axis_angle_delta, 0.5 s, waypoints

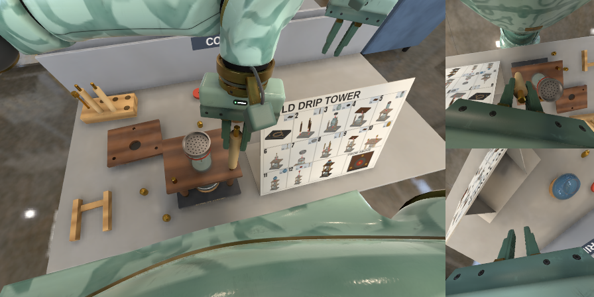R 501 -391 1021, 0 0 -100, 58 81 1, 19. L 301 -77 1014, -19 8 -98, 37 93 0, 21. Base. Camera 152 -16 1295, 45 -11 -89, -24 -97 0

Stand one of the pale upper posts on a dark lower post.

right position: 0.0 0.0 0.0
left position: 0.0 0.0 -1.2; gripper: 0.0
base: 0.0 0.0 0.0
